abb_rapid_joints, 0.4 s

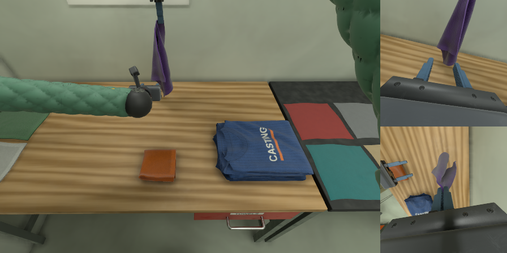R joints 114 4 -116 63 122 -82 139, 927 116 1231, 1 -1 -100, 100 3 0, 3. L joints 85 49 -106 128 5 -77 99, 763 164 1039, 92 1 -38, 1 -100 0, 49. Torso joints 741. Base. Head 0 48. Camera 145 5 1497, 66 0 -75, 0 -100 0
T_ROB_R: MoveAbsJ [114.4,4.5,-115.7,62.9,121.8,-81.6,138.8], vmax, fine, tool0;
T_ROB_R: g_MoveTo 2.6;
T_ROB_L: MoveAbsJ [85.3,49.5,-105.9,128.3,5.3,-77.5,99.0], vmax, fine, tool0;
T_ROB_L: g_MoveTo 49.3;
Set_torso [740.6];
Set_base [0.0,0.0,0.0];
Set_head [-0.1,48.1];

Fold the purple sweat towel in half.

T_ROB_R: MoveAbsJ [114.3,4.1,-115.8,62.4,122.0,-81.8,140.2], vmax, fine, tool0;
T_ROB_R: g_MoveTo 0.0;
T_ROB_L: MoveAbsJ [85.1,49.3,-105.7,127.9,4.8,-77.4,99.1], vmax, fine, tool0;
